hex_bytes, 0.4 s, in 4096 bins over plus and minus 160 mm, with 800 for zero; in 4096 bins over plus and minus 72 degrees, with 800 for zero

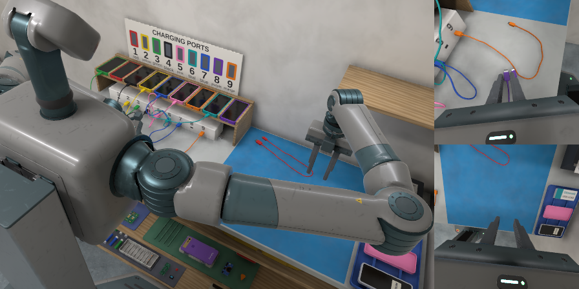R 356 741 693, 0 100 0, 88 0 -48, 40. L -189 969 957, 57 82 -2, -4 0 -100, 20. Base. Camera 1839, 4 68 73, 100 -6 0

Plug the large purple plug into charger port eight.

800800800800800800B0580D8028128028017F4FFF800800800
